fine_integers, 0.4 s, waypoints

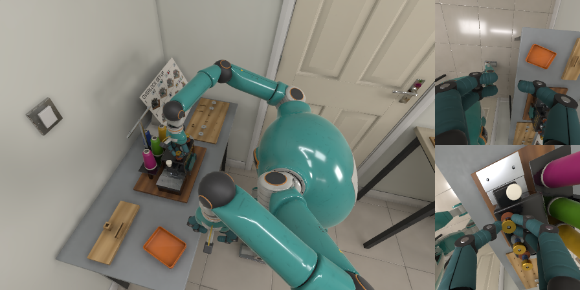R 491 90 183, 1 0 -100, 96 -27 1, 14, tips 0 -16 145, 12 14 146, -12 15 146. L 233 412 313, 1 0 -100, 100 8 1, 30, tips 0 24 129, 12 -23 131, -12 -23 131. Base. Camera 179 618 918, 17 -64 -75, -95 -30 4
49130,9049,18272,24943,18975,159,1351,0,-1565,14485,1152,1444,14604,-1151,1548,14641,23295,41189,31290,21245,23046,101,2981,0,2430,12947,1152,-2261,13080,-1152,-2260,13080,0,0,0

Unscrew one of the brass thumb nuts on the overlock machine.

49222,8806,18281,14331,27832,131,0,0,874,13209,1152,-368,13809,-1152,-525,13748,23323,41166,31294,21247,23049,101,2960,0,2407,12935,1151,-2249,13088,-1152,-2249,13088,4,-6,-1
